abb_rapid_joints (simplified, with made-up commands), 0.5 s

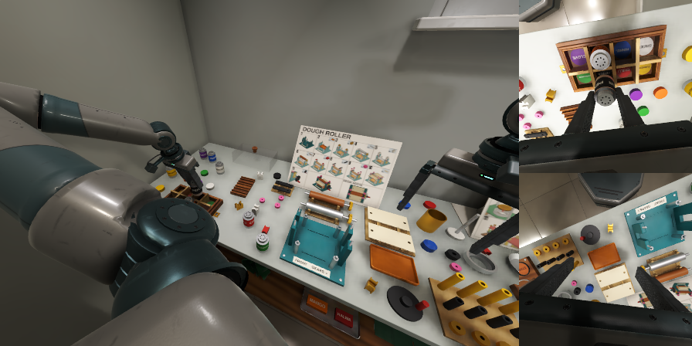R joints 102 11 -84 91 -78 98 -99, 575 33 266, 0 0 -100, 0 100 0, 128. L joints 55 133 -86 127 88 -45 28, 197 675 117, 23 13 -97, -49 87 0, 42. Torso joints 670. Base. Head 55 38. Camera 103 73 607, 45 64 -62, 82 -58 0
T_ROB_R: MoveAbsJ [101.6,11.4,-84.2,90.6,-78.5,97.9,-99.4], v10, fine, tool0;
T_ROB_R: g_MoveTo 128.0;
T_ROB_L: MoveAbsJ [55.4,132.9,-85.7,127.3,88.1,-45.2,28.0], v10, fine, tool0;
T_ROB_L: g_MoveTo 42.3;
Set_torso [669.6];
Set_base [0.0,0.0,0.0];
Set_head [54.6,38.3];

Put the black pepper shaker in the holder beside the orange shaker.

T_ROB_R: MoveAbsJ [101.5,11.4,-84.2,90.7,-78.5,97.9,-99.4], v10, fine, tool0;
T_ROB_L: MoveAbsJ [55.6,132.4,-86.8,127.3,86.8,-44.5,28.8], v10, fine, tool0;
T_ROB_L: g_MoveTo 32.5;
Set_base [0.1,0.1,0.0];
